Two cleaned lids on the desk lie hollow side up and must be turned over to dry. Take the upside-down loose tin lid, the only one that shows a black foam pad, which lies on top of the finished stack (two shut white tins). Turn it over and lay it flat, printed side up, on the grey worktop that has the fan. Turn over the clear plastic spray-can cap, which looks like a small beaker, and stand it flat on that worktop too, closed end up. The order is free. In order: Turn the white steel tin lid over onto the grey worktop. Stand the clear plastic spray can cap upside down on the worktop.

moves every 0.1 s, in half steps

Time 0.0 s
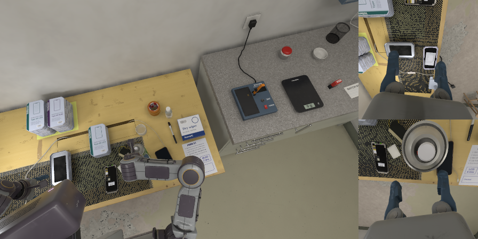C569 R451734285491599514585500553072e509668266 L358716257511599510497511401072e343656194

hold
R502484491503496500500e505482488 L496506502503494497500
R506458477511488499500e513456466 L489514504505484494500
R508434465517480499500e521432444 L481526507509474489500
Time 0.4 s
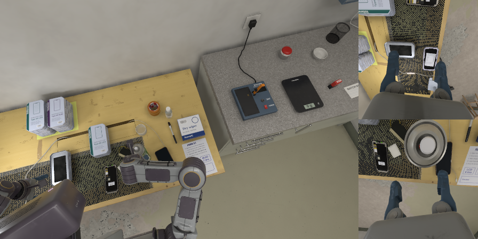C569 R451730283490598517583498556072e509665265 L357717257512598513502512401072e342657194

R508420460523472498464e524422428 L475534511512466486500
R504424464525468498500e521430429 L471540512514460486500
R496434476528466498500 L470542514516456484500
R491448489531464497500 L467544514516454484500e453566471
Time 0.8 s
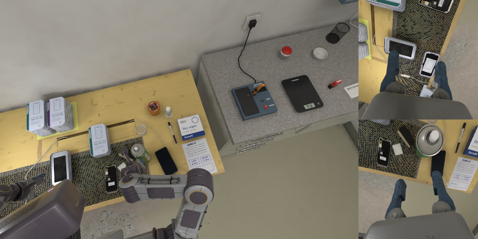C569 R452718278487595530572488569047e513654254 L353724259517596523525519405072e336664190

R485460503531464497500 L467544514517454483500e455574473
R481468510533462499500 L467544514517454483500
R478472513533462499500 L467542514517454483500
R478474513533462499500 L467542514517454483500
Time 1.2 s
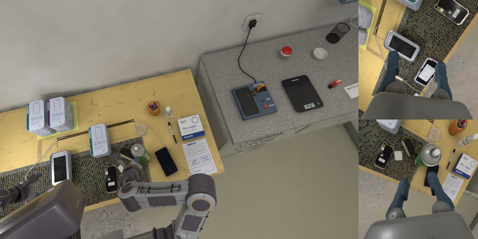C569 R449713279480588543556474579036e514651250 L347731261518592536550523417072e329675186

R478474513531464497500 L466542513518454484500e475574471
R478472513531464497500 L464542514518454484500e478576471
R478472513533464499500 L466544513516454484500
R477472512533462499500 L466544513516454484500
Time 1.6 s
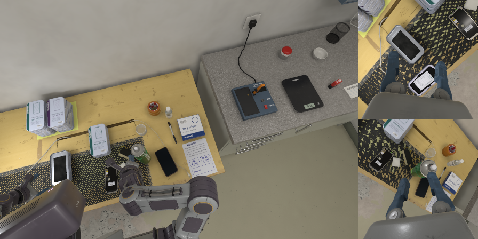C569 R445709281471580553539459583036e515650248 L342738264516586548572524434072e325686181

R477474512533462499500 L466544513516454484500
R477474512533462499500 L464542514517454483500
R477474512533464499500 L463542513517454483500
R480472512533464499500 L463542513518454484500
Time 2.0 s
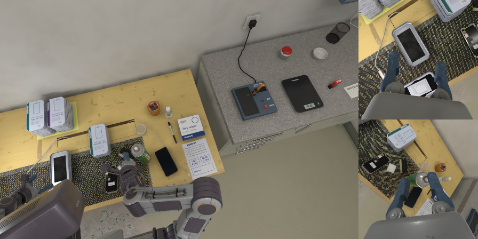C569 R441704283460570559521444580036e517651248 L336745266510580559588521457072e324695177

R478472510533464499500 L464544512518454484500
R478474510533462499500 L464544512517454483500
R478474510533462499500 L464544512517454483500
R477474512533462499500 L463542513516454484500
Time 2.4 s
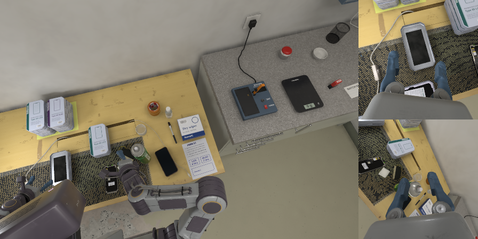C569 R438700285448559562504430571036e521653248 L330752268501573568597515482072e324702173

R477472512533462499500 L463542513516454484500
R478472510533462499500 L464542512516454484500
R478472510533464499500 L464542512517454483500
R479472509533464499500 L467540511517458486500
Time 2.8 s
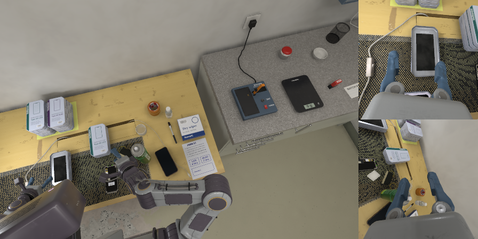C569 R434695286436549559490418556036e526657250 L325759270489568573599506509072e325704173

R477474509533462499500 L470534508516462487500
R477474509533462499500 L476526506511472491500
R477474509533462499500e526540519
R479474509531462500500
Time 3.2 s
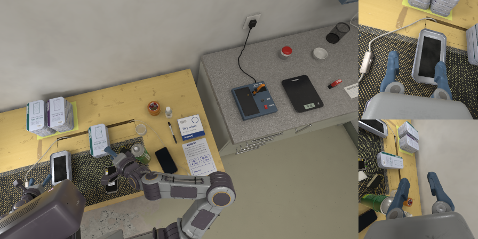C569 R430691288425540553479410537036e530662252 L321763271482565574597500524072e324702175

R479474509531462500500
R481476507530466499500
R482478506527470499500
R487484503520478498500
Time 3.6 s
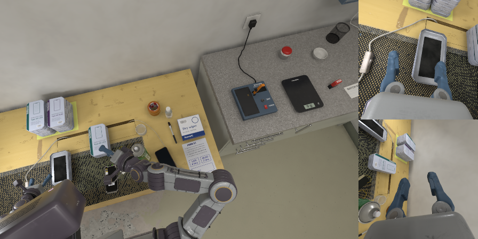C569 R427687289416532544473405518036e532667255 L321763271482564574597500524072e324702175

R493490502511486499500
hold
R500498500502498501500
R500500500
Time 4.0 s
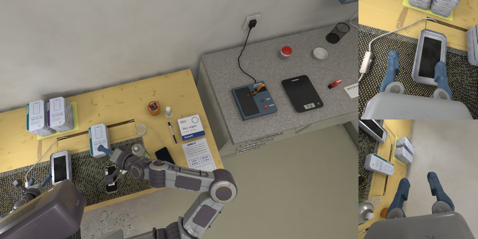C569 R426686289414531541472405513036e533668255 L321763271482564574597500524072e324702175

hold
L500502503500500500460
L498510509500500500460
L497518516500500500460
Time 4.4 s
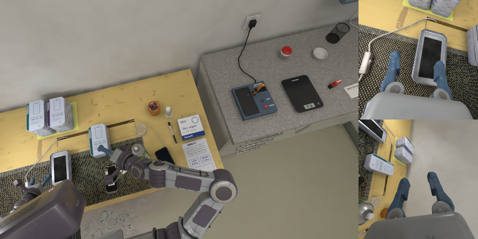C569 R426687289414531541472405513036e533668255 L321764272482564574597500524063e324701176

L496526523500500500460
L497530529500498500460
L497534531501498498461
L497536531
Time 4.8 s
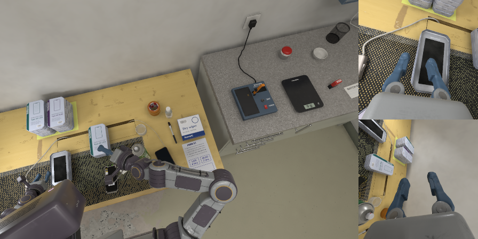C569 R426687289414531541472405513036e533668255 L320769276481564574597500525028e324696186

L497534529
L498532524
L497530519
L498526514
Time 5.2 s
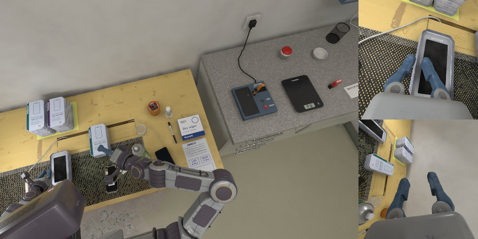C569 R426687289414531541472405513036e533668255 L319774280481564574597500525012e325695195

L498522512
L498518509
L499512504
hold
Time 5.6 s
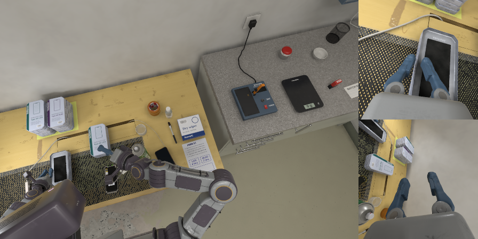C569 R426687289414531541472405513036e533668255 L319777281481564574597500525012e326697199

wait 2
L500502500
L500504500
L499506502
L497508500499500502500
